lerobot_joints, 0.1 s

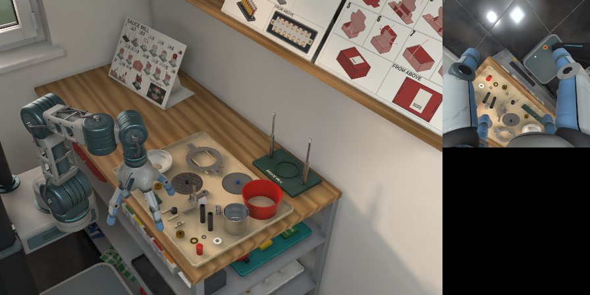R joints 93 -21 -9 99 -55 90 -108, 183 -386 286, 0 0 -100, 0 100 0, 160, tips 0 -93 158, 93 0 158, 0 93 158, -93 0 158. Torso joints 595. Base. Camera -220 -1282 1263, 47 62 -63, 80 -60 1
{"j1.pos": 93.3, "j2.pos": -20.6, "j3.pos": -8.8, "j4.pos": 98.8, "j5.pos": -55.0, "j6.pos": 89.9, "j7.pos": -107.7, "grip.pos": 100, "thumb_x.pos": 0.0, "thumb_y.pos": -93.3, "thumb_z.pos": 157.6, "index_x.pos": 93.1, "index_y.pos": 0.0, "index_z.pos": 157.6, "middle_x.pos": 0.0, "middle_y.pos": 93.1, "middle_z.pos": 157.6, "ring_x.pos": -93.1, "ring_y.pos": 0.0, "ring_z.pos": 157.6, "t1.pos": 594.7, "forward.pos": 0.0, "left.pos": 0.0, "turn_left.pos": 0.0}

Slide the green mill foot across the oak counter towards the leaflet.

{"j1.pos": 93.3, "j2.pos": -20.8, "j3.pos": -8.5, "j4.pos": 98.4, "j5.pos": -54.8, "j6.pos": 90.0, "j7.pos": -107.4, "grip.pos": 100, "thumb_x.pos": 0.0, "thumb_y.pos": -93.3, "thumb_z.pos": 157.6, "index_x.pos": 93.1, "index_y.pos": 0.0, "index_z.pos": 157.6, "middle_x.pos": 0.0, "middle_y.pos": 93.1, "middle_z.pos": 157.6, "ring_x.pos": -93.1, "ring_y.pos": 0.0, "ring_z.pos": 157.6, "t1.pos": 594.4, "forward.pos": 0.1, "left.pos": 0.0, "turn_left.pos": 0.0}
